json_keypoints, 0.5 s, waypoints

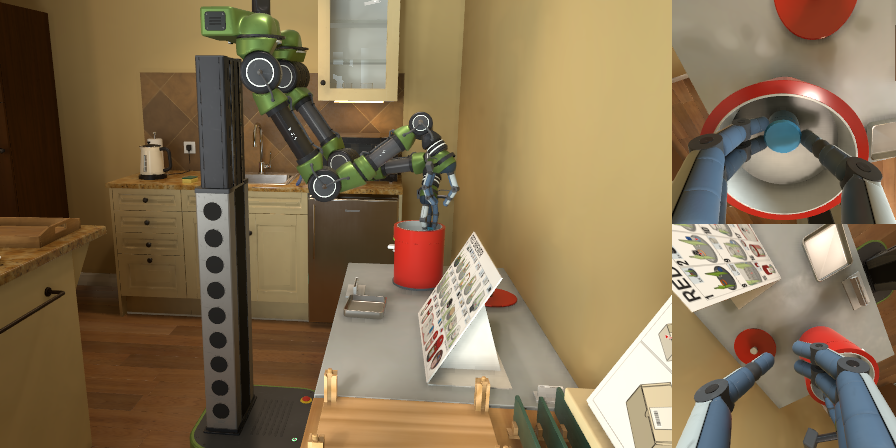R 623 -178 333, 1 0 -100, -89 45 -1, 20, tips 0 -19 146, 12 18 147, -12 18 147. L 600 -2 202, 1 1 -100, -37 -93 -1, 32, tips 0 25 145, 12 -25 147, -12 -24 146. Base. Camera 485 -1899 656, -10 97 -23, 99 11 1
{"right": {"points": [621.7, -178.2, 452.8, 640.6, -186.9, 332.9, 605.0, -168.8, 332.6], "thumb": [0.0, -19.3, 145.8], "index": [11.5, 17.6, 146.9], "middle": [-11.5, 17.9, 147.0]}, "left": {"points": [599.1, -2.8, 321.7, 590.5, -26.2, 201.5, 609.6, 22.5, 202.0], "thumb": [0.0, 25.0, 145.1], "index": [11.5, -24.6, 146.5], "middle": [-11.5, -24.1, 146.5]}, "base": [0.0, 0.0, 0.000]}

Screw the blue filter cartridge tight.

{"right": {"points": [622.0, -178.2, 453.3, 640.6, -186.8, 333.4, 605.4, -169.0, 333.1], "thumb": [0.0, -18.7, 145.4], "index": [11.5, 17.5, 147.0], "middle": [-11.5, 17.8, 147.0]}, "left": {"points": [599.3, -2.9, 322.1, 588.5, -18.4, 202.1, 610.1, 13.0, 202.1], "thumb": [0.0, 15.6, 143.0], "index": [11.5, -17.3, 145.0], "middle": [-11.5, -17.0, 144.9]}, "base": [0.0, 0.4, 0.000]}
